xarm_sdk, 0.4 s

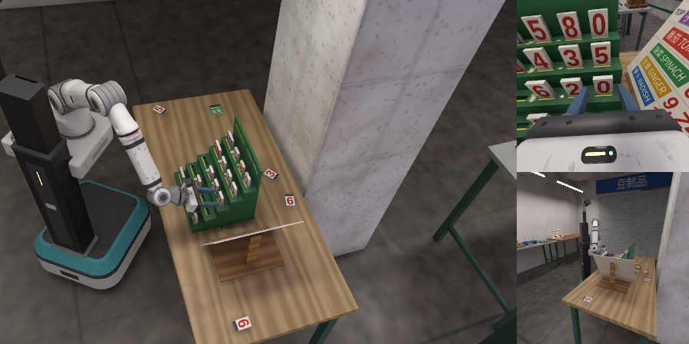R -80 -677 145, 56 -73 -40, -79 -62 1, 55. Base. Camera -1071 -1005 1572, 63 11 -77, 30 -95 11
arm.set_servo_cartesian([-80.4, -676.8, 145.0, 178.8, -66.6, -50.9])
arm.set_gripper_position(423)
base.move(0.0, 0.0, 0.0)

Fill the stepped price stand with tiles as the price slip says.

arm.set_servo_cartesian([-52.3, -612.9, 165.8, 155.3, -59.7, -7.9])
base.move(-0.2, 0.0, 0.0)
